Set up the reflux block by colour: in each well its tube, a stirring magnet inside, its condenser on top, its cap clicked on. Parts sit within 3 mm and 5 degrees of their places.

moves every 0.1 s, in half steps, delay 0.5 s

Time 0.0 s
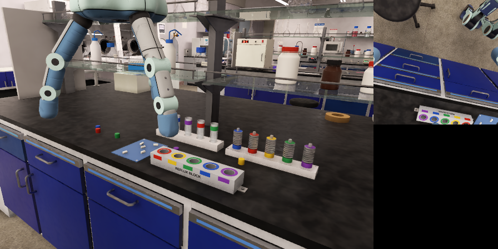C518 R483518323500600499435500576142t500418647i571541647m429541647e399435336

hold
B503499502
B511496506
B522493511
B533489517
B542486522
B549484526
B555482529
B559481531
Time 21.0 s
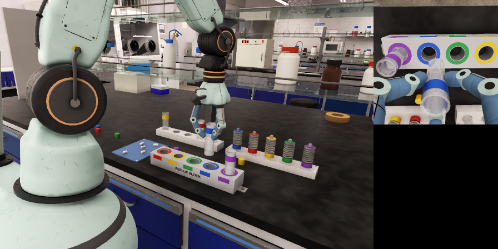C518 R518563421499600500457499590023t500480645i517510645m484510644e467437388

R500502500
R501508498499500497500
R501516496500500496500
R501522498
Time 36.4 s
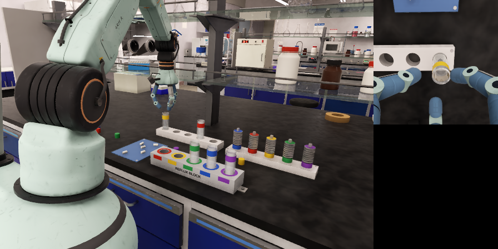C518 R478565508500600499457501590042t500471647i525515646m475514646e463462433

R501506498
R501514496
R501524496
R500528500
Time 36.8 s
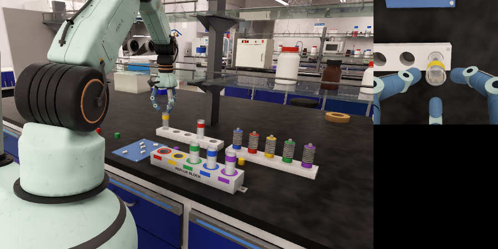C518 R478567510500600500457500590042t500471647i525515646m475514646e463463434

R500530500
R500530500t500505500i497498500m504498500
R502528501
R500526500i497498500m504498500
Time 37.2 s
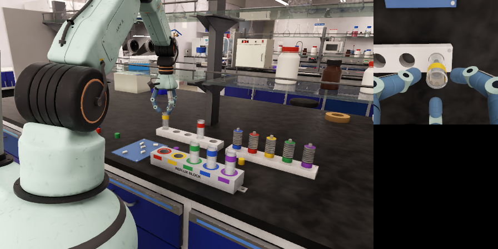C518 R478569509500600500457500590042t500471647i525515646m475514646e464463434

R500514500t500502499i497498499m504498499
R500504500t500506498i492495497m508495497
Rt500502499i498499499m502499499
Rt500506498i493496497m507496497
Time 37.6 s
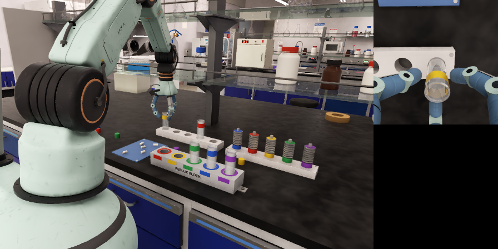C518 R478576510500600500457500590039t500473647i524514646m476514647e464466436

Rt500512495i486492493m514492493
Rt500517492i479488488m520488488
hold
Ri481488489
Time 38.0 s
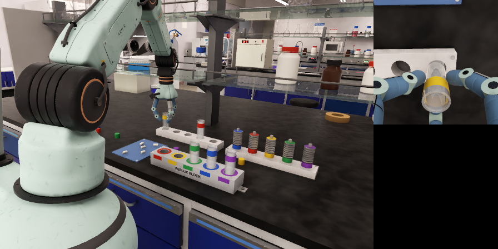C518 R478578510500600500457500590027t500478645i519511645m482510645e464468438

Rt500511495i486490492m513494493
Ri486490493m513494494
hold
hold
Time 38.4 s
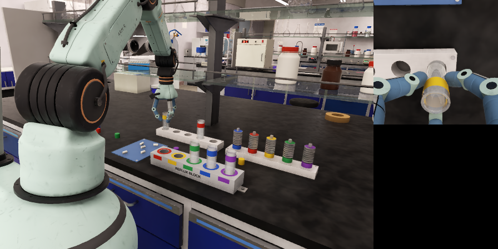C518 R478579509500600500457500590023t500480645i517511644m484509644e464468438

R500484500
R500466500
R500448496
R503432488
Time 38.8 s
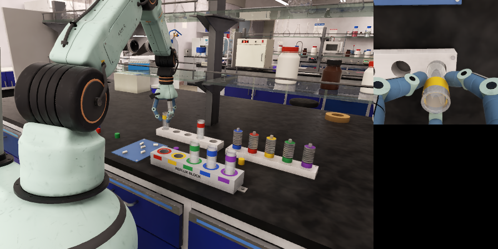C518 R478579509500600500457500590024t500480645i518511645m484509644e464468438

R507424466t500513494i483489490m515492491
R513428441t500515493i480488488m517490490
R519444421t500516492i480487487m518490489
R521464409
